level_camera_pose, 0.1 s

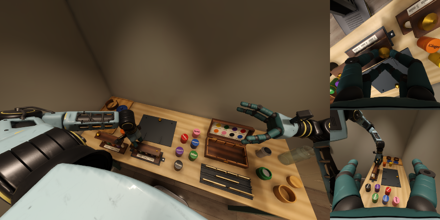R 284 338 218, -97 12 22, 20 -15 97, 112, tips 19 -66 131, 19 66 131, -19 66 131, -19 -66 131. L -170 624 275, -2 100 0, -67 -2 74, 18, tips 18 15 130, 19 -19 131, -19 -4 131, -19 5 131. Base. Camera 748, 0 78 63, 100 0 0
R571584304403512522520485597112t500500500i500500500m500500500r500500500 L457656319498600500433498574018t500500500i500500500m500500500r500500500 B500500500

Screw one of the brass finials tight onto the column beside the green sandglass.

L459656316499600501480499598003t500473486i500541473m500540466r500461467
